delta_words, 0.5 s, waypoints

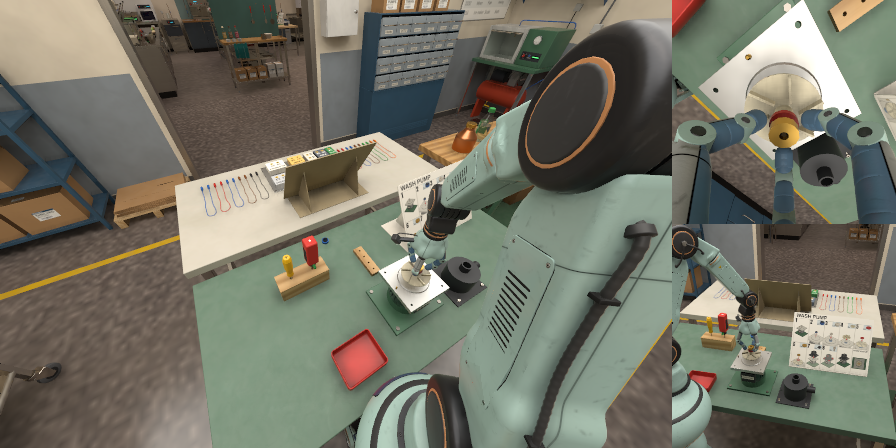R 251 572 378, 1 100 0, 59 -1 81, 36, tips 0 -26 146, 22 13 147, -23 13 147. Base. Camera 790, 0 72 69, 100 0 0

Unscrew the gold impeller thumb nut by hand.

R up 1 cw 68 close 1t500501500i500500500m501500500 B500500500
